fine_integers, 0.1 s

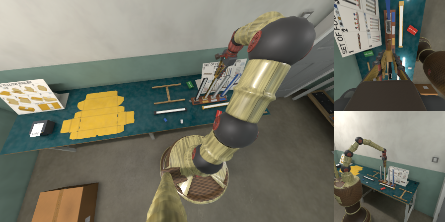R 576 -293 1089, 0 0 -100, -100 -1 0, 19. Base. Head -9 64. Camera 39 179 1722, 43 -6 -90, -15 -99 0
57551,-29254,108939,-22336,22063,-28,1891,0,0,0,-1509,11206

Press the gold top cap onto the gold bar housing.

57590,-29249,108353,-22333,22060,-47,962,3,5,1,-1501,11207
